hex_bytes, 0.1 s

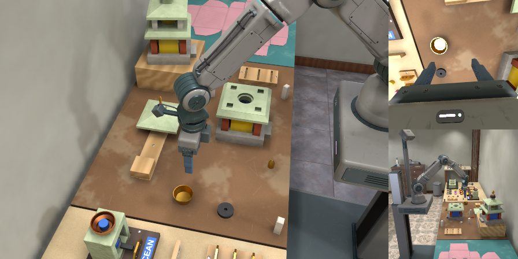R -4 732 608, 1 100 0, 21 -1 98, 80. Base. Camera 873, 0 72 69, 100 0 0

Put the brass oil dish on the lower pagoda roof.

8397778CD80080080044E800800800
